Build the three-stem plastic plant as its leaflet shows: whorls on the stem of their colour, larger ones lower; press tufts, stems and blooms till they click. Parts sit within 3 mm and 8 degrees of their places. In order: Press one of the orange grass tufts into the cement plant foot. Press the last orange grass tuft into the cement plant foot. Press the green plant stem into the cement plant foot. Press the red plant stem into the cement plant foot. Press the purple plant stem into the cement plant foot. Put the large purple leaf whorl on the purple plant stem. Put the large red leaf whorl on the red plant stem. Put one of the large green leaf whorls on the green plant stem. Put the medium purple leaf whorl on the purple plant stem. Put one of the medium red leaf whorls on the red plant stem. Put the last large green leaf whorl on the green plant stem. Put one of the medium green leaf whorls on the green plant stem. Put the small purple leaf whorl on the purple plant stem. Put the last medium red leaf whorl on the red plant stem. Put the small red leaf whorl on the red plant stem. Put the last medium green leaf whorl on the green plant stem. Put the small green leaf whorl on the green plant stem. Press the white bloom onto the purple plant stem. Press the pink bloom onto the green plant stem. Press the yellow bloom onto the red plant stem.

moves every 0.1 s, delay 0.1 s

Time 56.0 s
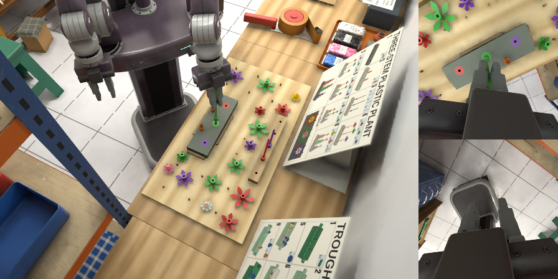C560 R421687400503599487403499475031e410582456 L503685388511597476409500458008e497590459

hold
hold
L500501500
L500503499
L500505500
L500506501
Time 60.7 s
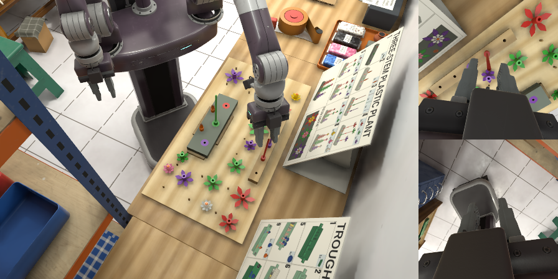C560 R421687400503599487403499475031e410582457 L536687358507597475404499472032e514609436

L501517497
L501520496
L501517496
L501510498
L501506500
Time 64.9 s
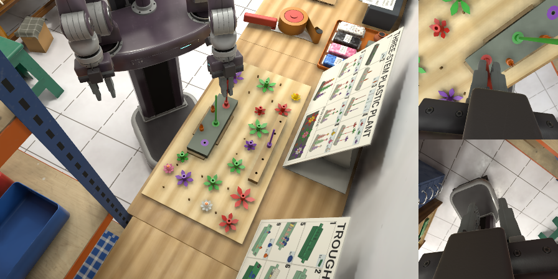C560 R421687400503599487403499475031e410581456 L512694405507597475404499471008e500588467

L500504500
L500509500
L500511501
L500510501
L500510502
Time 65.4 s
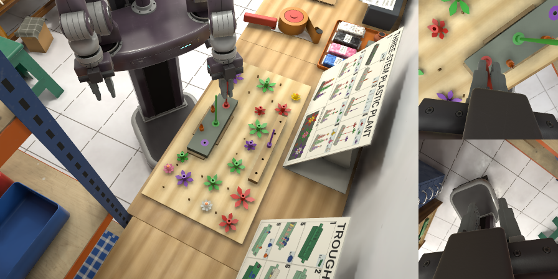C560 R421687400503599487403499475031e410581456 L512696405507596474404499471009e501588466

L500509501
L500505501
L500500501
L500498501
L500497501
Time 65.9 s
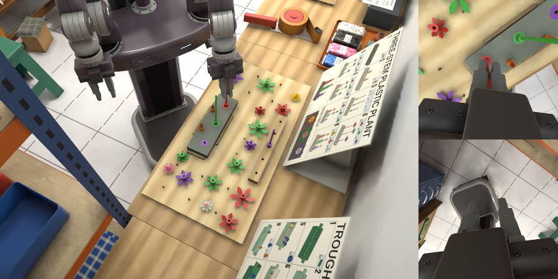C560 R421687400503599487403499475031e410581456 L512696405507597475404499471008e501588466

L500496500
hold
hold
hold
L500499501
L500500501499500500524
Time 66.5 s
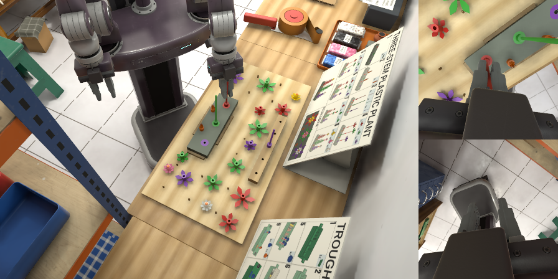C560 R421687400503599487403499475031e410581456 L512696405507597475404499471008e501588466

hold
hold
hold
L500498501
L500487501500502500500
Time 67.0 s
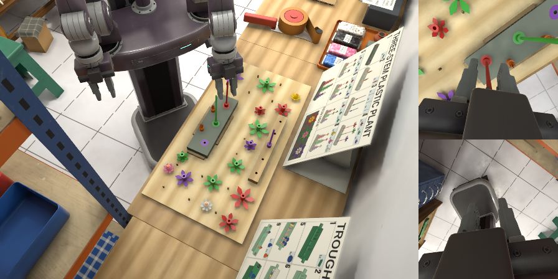C560 R421687400503599487403499475031e410581456 L512696405507596475404499471032e501588466

L500474501500503500500
L500461501500504500500
L501454500500504500500
L506457495501505500500
L512466488501505500500
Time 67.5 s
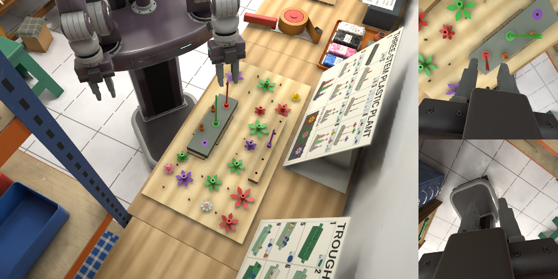C560 R421687400503599487403499475031e410581456 L512678405505596474403499477032e499584476

L523485478501504500500
L532501470500504500500
L535514467500504500500
L535521466500504499500
L534526467499504499500
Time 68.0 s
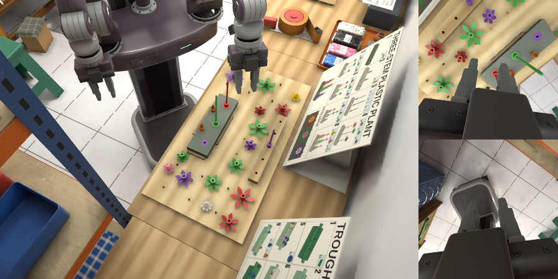C560 R421687400503599487403499475031e410581456 L523674393502597474401498484032e504586467

L532528468499504499500
L530528467499504499500
L527527468499504499500
L520523473499504499500
L512517480499504499500
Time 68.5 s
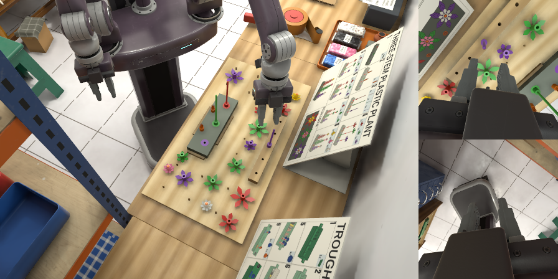C560 R421687400503599487403499475031e410581456 L539689375501597475400499492032e516600446

L506509489
L502503497
L500500501499500500500
hold
hold
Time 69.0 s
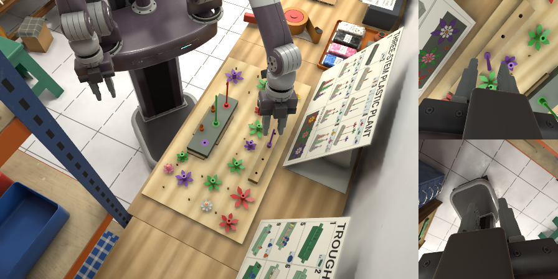C560 R421687400503599487403499475031e410581456 L542693369500596474400499496032e519605441

L500508498
L500516497
L500519496
L500516497
L500511498
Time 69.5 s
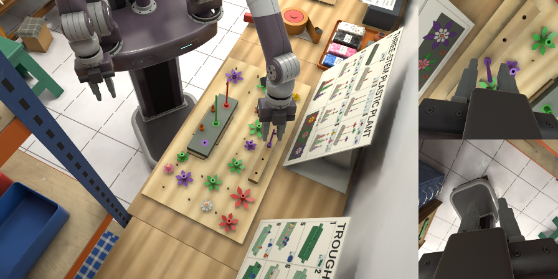C560 R421687400503599487403499475031e410581456 L543700368500597474400499496032e520608439

L500506499
hold
hold
L499499501500500500468
hold
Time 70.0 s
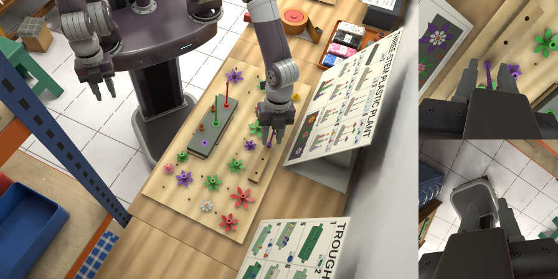C560 R421687400503599487403499475031e410581456 L543703367500596474400499496032e520610437

hold
hold
L500497501
L500489501
L498480501
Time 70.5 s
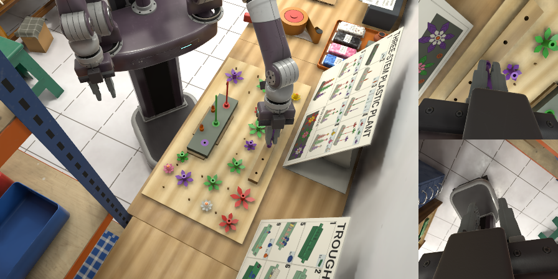C560 R421687400503599487403499475031e410581456 L542702367500597474400499496008e520610437

L491472502
L481468502
L468473502
L457483502
L452493503
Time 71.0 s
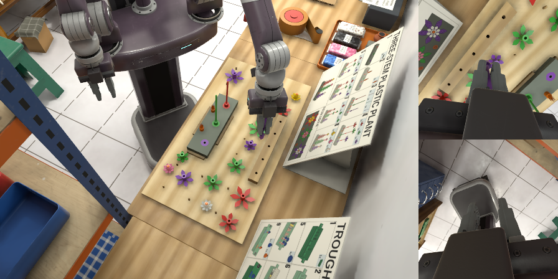C560 R421687400503599487403499475031e410581456 L533689368500596474400499496008e515603442

L450500503
L450505503
L450508503
L452511503
L456512503
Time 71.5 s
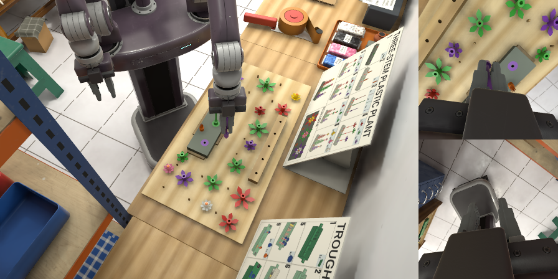C560 R421687400503599487403499475031e410581456 L507691370501597474400500496008e502599444

L465512503
L476510502
L487509502
L495507501
L499504501
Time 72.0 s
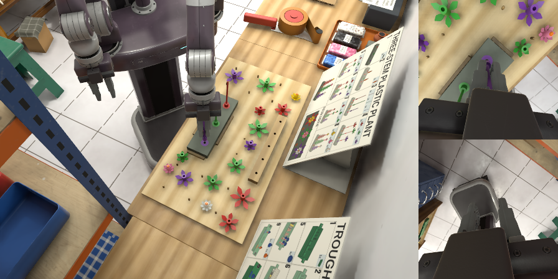C560 R421687400503599487403499475031e410581456 L493696371501597474400500496008e495600443

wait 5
L501499501
hold
hold
hold
L500500502499500500500
L500502502
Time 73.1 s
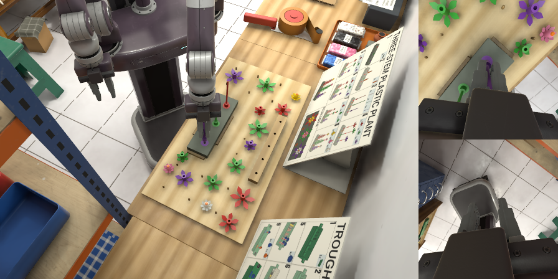C560 R421687400503599487403499475031e410581456 L493697371500597474400499496008e495601442

L500504501
L500505501
L500504501
hold
hold
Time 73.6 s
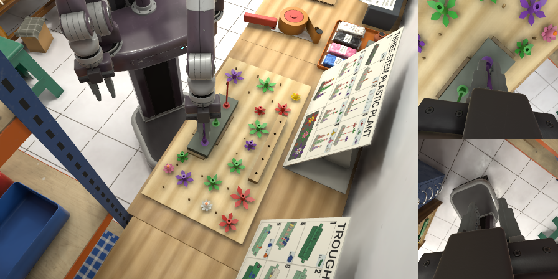C560 R421687400503599487403499475031e410581456 L493699371500596474400499496008e495602442

hold
L500504501
L500509501
L500510501
L501509501
hold
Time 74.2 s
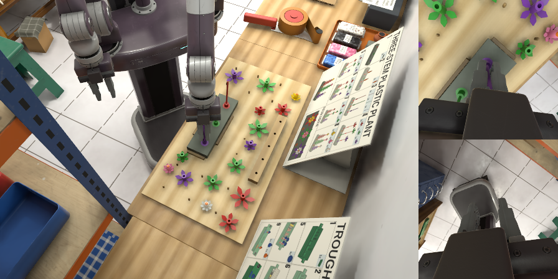C560 R421687400503599487403499475031e410581456 L493701371500596473400499496008e495602441

hold
L500504502
L500500502
L500498502
L500497502
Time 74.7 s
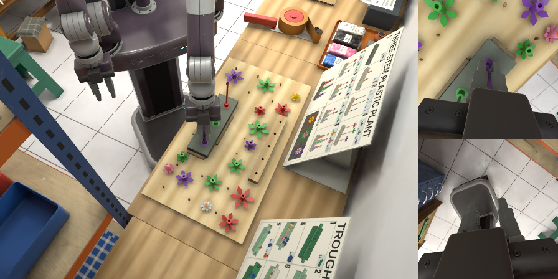C560 R421687400503599487403499475031e410581456 L493702371500596473400499496008e495603441

L500496502
hold
hold
hold
L500499501
L500500501500500500524
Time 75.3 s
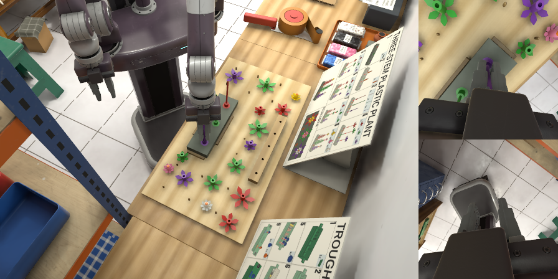C560 R421687400503599487403499475031e410581456 L493701371500596474400499496008e495602441

hold
hold
hold
L501498501500499500500
L501488501500495500500
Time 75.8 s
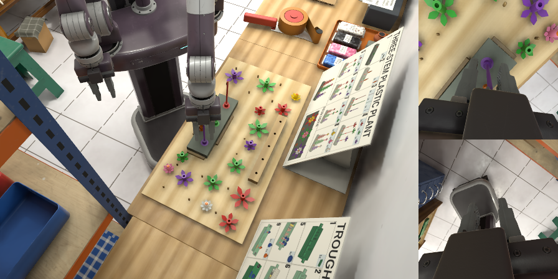C560 R421687400503599487403499475031e410581456 L493701371500597474400499496032e495603441

L500475501500490500500
L500461502500488500500
L501451503500487500500
L502448507500487500500
L504449512500488500500
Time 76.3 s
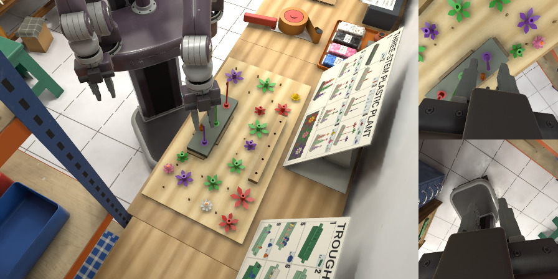C560 R421687400503599487403499475031e410581456 L494686371504596474402499479032e494597447

L508455523500488500500
L511465534501487500500
L514482543501487500500
L516498548501488500500
L517511550501487500500
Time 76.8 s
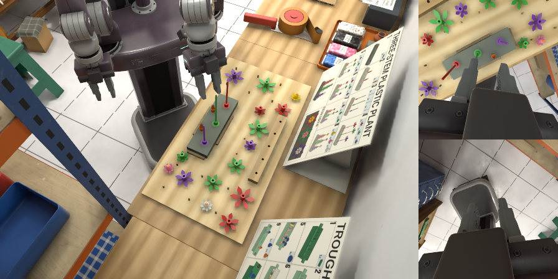C560 R421687400503599487403499475031e410581456 L499667387510596475410498456032e495587464

L516519549501487500500
L516526548501487500500
L515529546501488500500
L514530544501488500500
L514531543501487500500
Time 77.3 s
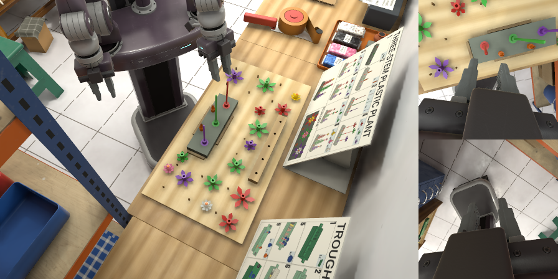C560 R421687400503599487403499475031e410581456 L508679411515596478423498436032e497583480

L514532543501487500500
L513532542501487499500
L513531541501488499500
L513529540501488500500
L511524534501487500500
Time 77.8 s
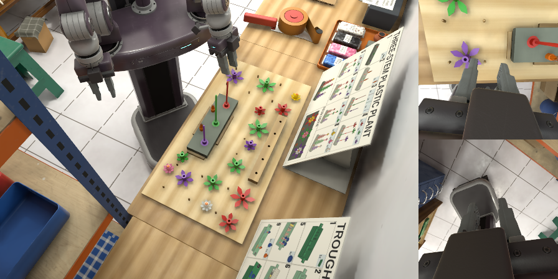C560 R421687400503599487403499475031e410581456 L516696433520596483440499420032e497585485

L508518525501488500500
L504510514501493500500
hold
hold
L500499500500500499500
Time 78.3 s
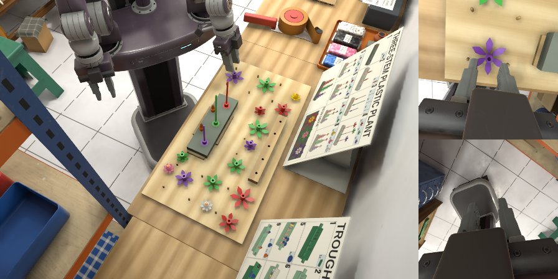C560 R421687400503599487403499475031e410581456 L519702442522597487451500413032e498587485

hold
hold
Re500501500 L502508499e504501486
L504517498e507507479
L504519497e506509479
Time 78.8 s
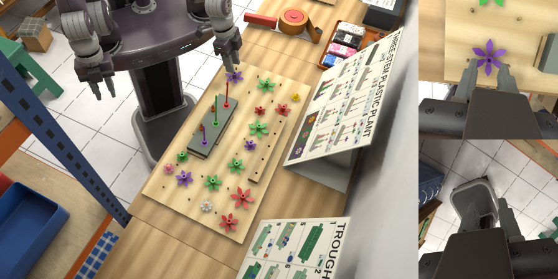C560 R421687400503599487403499475031e410581456 L520705442523597487451500413032e499587482

L504516497
L503510498
L501506500
L500502500
L500500500
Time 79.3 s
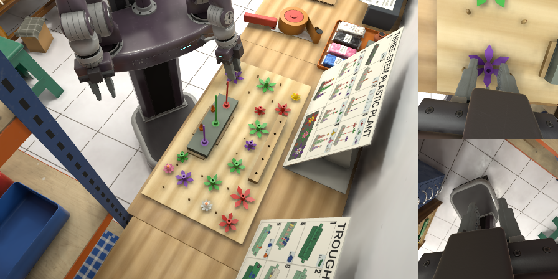C560 R421687400503599487403499475031e410582457 L521711441523596487451500413032e501592476

hold
L500500500500500500468
hold
hold
hold
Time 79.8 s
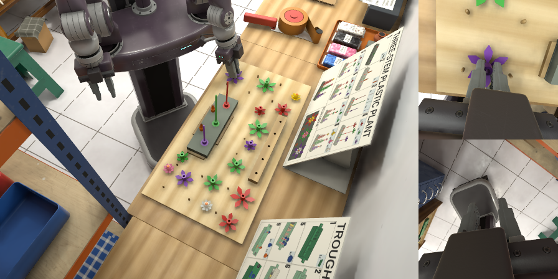C560 R421687400503599487403499475031e410582457 L521711440523596487451500413013e501592475

L500497501
L500487500
L500476499500502500500
L500464497500505500500
L499455493500507500500
L497451488501508500500
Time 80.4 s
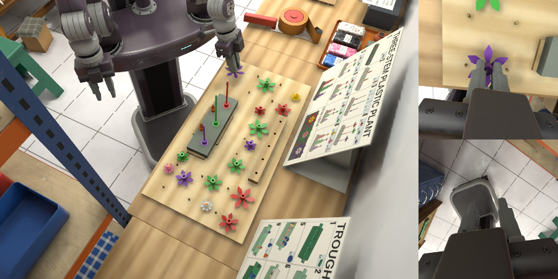C560 R421687400503599487403499475031e410582457 L521702440523596486448500414013e500585480

L493451483501508500500
L490452477500509501500
L489456471500509501500
L487460464500508501500
L486465460500508500500
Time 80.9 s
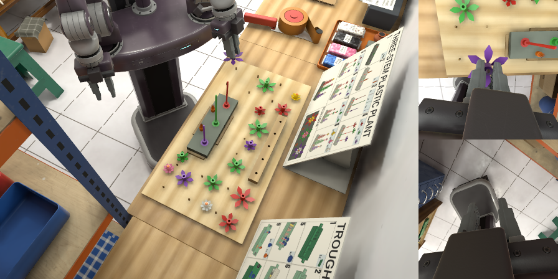C560 R421687400503599487403499475031e410582457 L517677430520597483436499423013e496580495

L485471456500509500500
L484476454500509500500
L482481451499508500500
L482487450499508500500
L481493449499509501500
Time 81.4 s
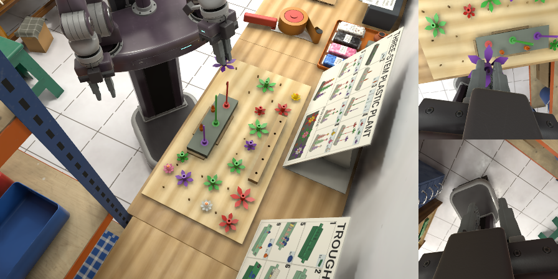C560 R421687400503599487403499475031e410582457 L508662408517597481425500434013e496581483

L481499448499509501500
L482507449499508500500
L483516452499508500500
L485526458498509500500
L487533466498509500500
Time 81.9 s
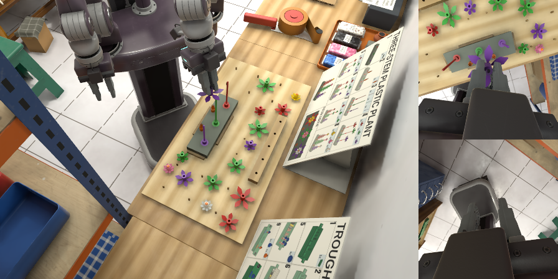C560 R421687400503599487403499475031e410582457 L498663384514597480417500444013e494587459

L492533479499508500500
L496528490499508501500
L499520497
L500511500499502500500
L501504501
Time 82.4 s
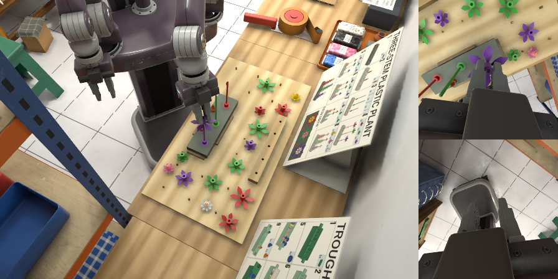C560 R421687400503599487403499475031e410582457 L493679371510597477410499457013e493594448

L500501501
hold
hold
L501501501
L501503502500499501500
L500505502
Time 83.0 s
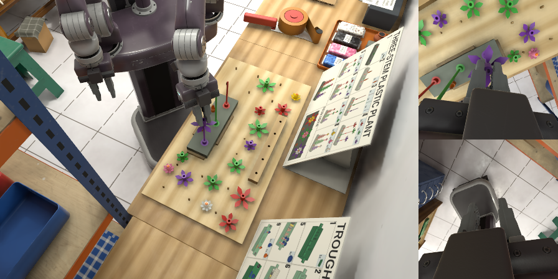C560 R421687400503599487403499475031e410582457 L493681371511597476410499457013e493595447

L500505501
L500504500
L500501501
hold
hold
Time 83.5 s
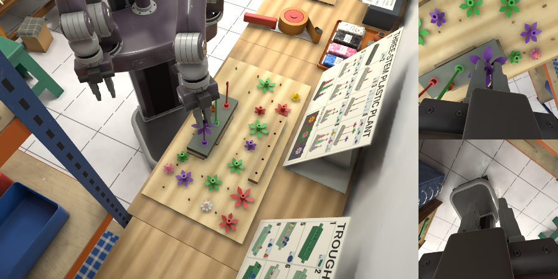C560 R421687400503599487403499475031e410582457 L493683371510597477410499457013e493595446

L500515501
L500531501
L500541500499500500500
L501539500
L500529502
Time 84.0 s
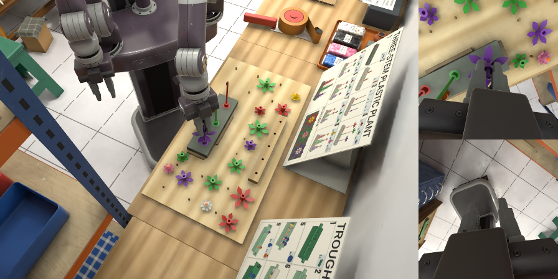C560 R421687400503599487403499475031e410582457 L493696371510597477410499456013e493599442

L500515502499500500519
L500506501
hold
hold
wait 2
L507494492
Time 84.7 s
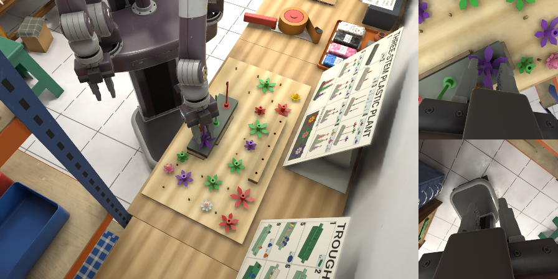C560 R421687400503599487403499475031e410582457 L493703371510597476410499456032e492602438

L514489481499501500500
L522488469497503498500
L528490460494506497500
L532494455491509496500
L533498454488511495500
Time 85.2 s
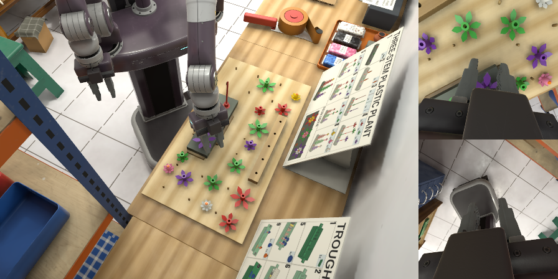C560 R421687400503599487403499475031e410582457 L502698358511595472408499461032e496607434

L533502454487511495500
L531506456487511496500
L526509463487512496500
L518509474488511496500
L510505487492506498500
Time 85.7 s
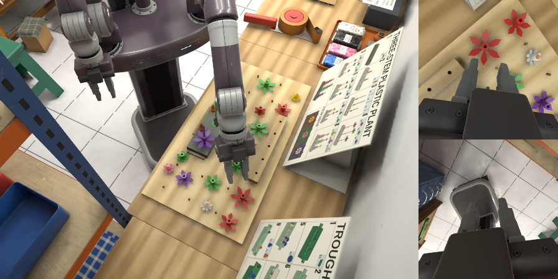C560 R421687400503599487403499475031e410582457 L517701335509587451402499480032e505619425

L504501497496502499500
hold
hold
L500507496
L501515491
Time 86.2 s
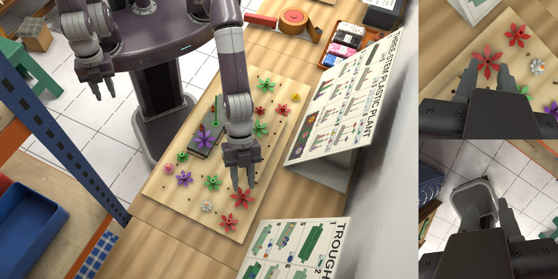C560 R421687400503599487403499475031e410582457 L520702331508583444401500486032e507621424

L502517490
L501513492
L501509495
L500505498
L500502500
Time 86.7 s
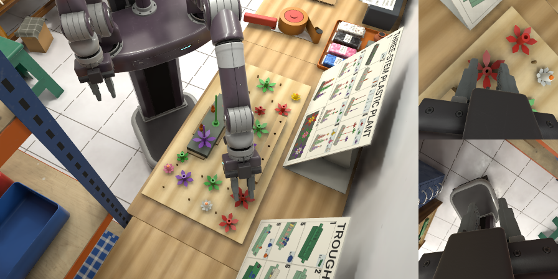C560 R421687400503599487403499475031e410582457 L520710327508583444401500486032e508630420

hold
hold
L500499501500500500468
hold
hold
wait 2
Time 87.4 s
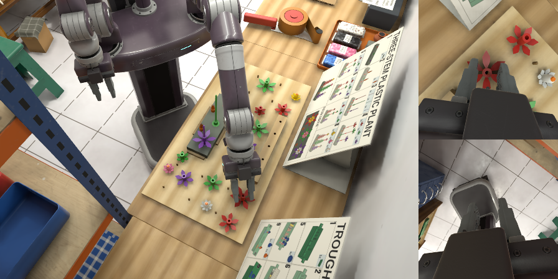C560 R421687400503599487403499475031e410582457 L520711326508583444401500486029e508630420

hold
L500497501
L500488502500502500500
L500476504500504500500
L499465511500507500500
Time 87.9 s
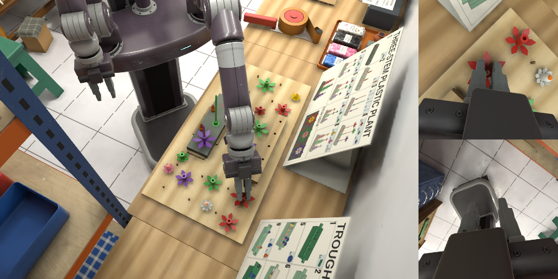C560 R421687400503599487403499475031e410582457 L520707326507583444401500488012e508629420

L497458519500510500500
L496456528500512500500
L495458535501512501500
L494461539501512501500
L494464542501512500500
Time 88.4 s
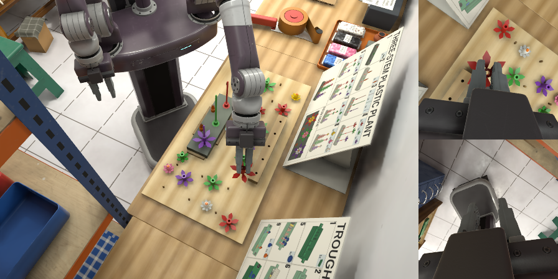C560 R421687400503599487403499475031e410582457 L518686339496582443400500506012e509611432

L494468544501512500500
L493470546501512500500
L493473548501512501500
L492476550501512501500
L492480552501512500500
